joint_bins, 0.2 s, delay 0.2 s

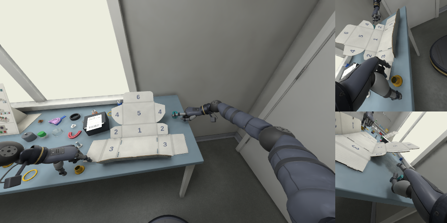R joints 67 37 -78 52 137 -58 -86, 650 -178 8, 10 36 -93, 23 90 37, 0, tips 30 83 86, 27 143 97, 5 41 64, -10 37 59, -21 38 55. L joints 30 92 -50 112 115 -46 -55, 398 373 35, -2 1 -100, -51 86 2, 57, tips 15 3 125, 15 -96 126, 6 -43 74, -10 -40 65, -21 -39 59. Torso joints 630. Base. Camera 134 -9 551, 76 -8 -65, -10 -99 0

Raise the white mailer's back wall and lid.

128 128 128 128 128 128 128 0 128 128 128 128 128 128 128 128 128 128 128 128 128 128 128 131 120 132 130 110 129 172 160 128 128 128 128 128 128 128 128 128 128 128 128 128 128 128 128 128 128 128
